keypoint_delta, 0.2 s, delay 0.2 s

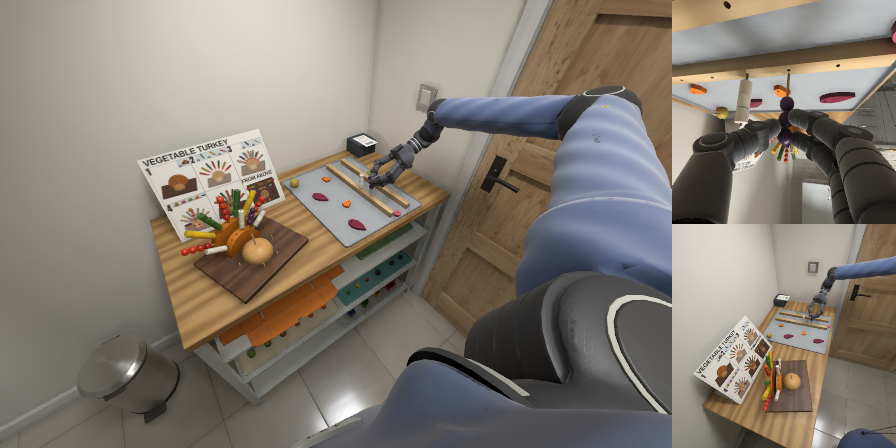R 153 555 838, -77 57 -29, 35 1 -94, 9, tips 0 -15 176, 15 14 178, -15 19 179. Base. Camera 671, 0 69 72, 100 0 0

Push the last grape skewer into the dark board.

R480449485503503495496503512t500514494i500491496m500485494
